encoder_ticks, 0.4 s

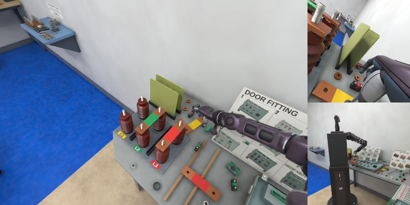R joints 35 61 -66 82 98 -8 -27, 522 -292 89, 24 19 -95, 89 34 29, 43, tips 13 0 103, 12 74 100, 5 36 63, -8 34 56, -18 32 50. Torso joints 806. Base. Head -9 49. Camera 128 -15 705, 65 -10 -75, -15 -99 0
2449,2747,1292,2978,3163,1953,1746,43,13,0,103,12,74,100,5,36,63,-8,34,56,-18,32,50,806,0,0,2048,1950,2603

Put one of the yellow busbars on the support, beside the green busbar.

2630,2704,1151,2898,3058,1768,1850,32,13,10,94,13,69,94,5,36,63,-9,34,56,-17,32,50,807,0,0,2048,1950,2603
